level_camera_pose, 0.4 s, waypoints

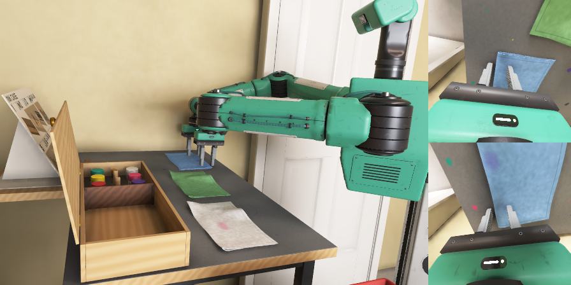R -69 336 1415, -3 100 -1, -93 -3 -36, 33. L -8 336 1264, -3 100 0, -93 -3 -36, 33. Base. Camera 351, 1 20 98, 100 -6 0
R483584604497600499407497464033 L498584566497600500407497464033 B500500500

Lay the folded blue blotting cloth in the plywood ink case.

R483585604 L498585566
